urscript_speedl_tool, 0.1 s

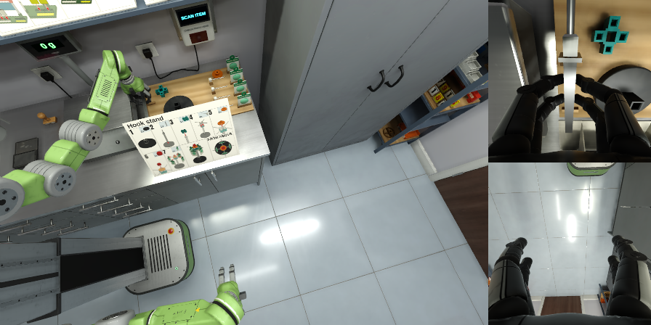R -63 890 -183, 0 100 0, -25 0 97, 126, tips 18 -74 147, 18 74 147, -18 74 147, -18 -74 147. L -512 937 636, 0 100 1, 97 -1 26, 9, tips 18 12 146, 18 -13 146, -18 -13 146, -18 13 146. Base. Camera 1032, -2 95 31, 100 2 0

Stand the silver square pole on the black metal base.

speedl(in_tool([0.001, -0.004, 0.000, 0.00, 0.00, 0.00]), a=5) # right
rq_move(0) # right
set_thumb([0.000, 0.000, 0.000]) # right
set_index([0.000, 0.000, 0.000]) # right
set_middle([0.000, 0.000, 0.000]) # right
set_ring([0.000, 0.000, 0.000]) # right
speedl(in_tool([0.087, -0.029, -0.144, -0.01, 0.99, 0.08]), a=5) # left
rq_move(255) # left
set_thumb([0.000, 0.000, 0.000]) # left
set_index([0.000, 0.000, 0.000]) # left
set_middle([0.000, 0.000, 0.000]) # left
set_ring([0.000, 0.000, 0.000]) # left
set_base([0.000, 0.000, 0.00])
